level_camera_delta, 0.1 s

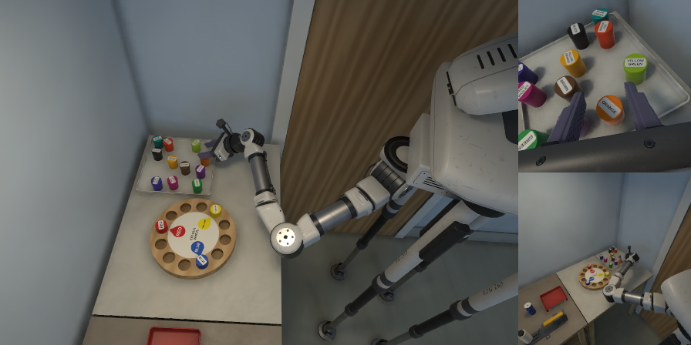R -129 943 806, -76 59 25, 33 2 94, 48. Base. Camera 1029, 6 80 60, 100 -8 0

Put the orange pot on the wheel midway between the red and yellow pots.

R499510499
